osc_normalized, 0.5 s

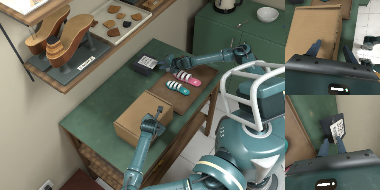R 704 -325 93, 86 7 -50, 50 1 87, 26. L 453 43 128, 28 -58 -76, -94 1 -35, 72. Base. Camera -31 607 1250, 45 -45 -77, -78 -62 -9

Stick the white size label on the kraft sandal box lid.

[0.194, 0.016, -0.056, 0.000, 0.000, 0.000, 0.53, 0.000, 0.000, 0.000, 0.000, 0.000, 0.000, -0.30, 0.000, 0.000, 0.000]
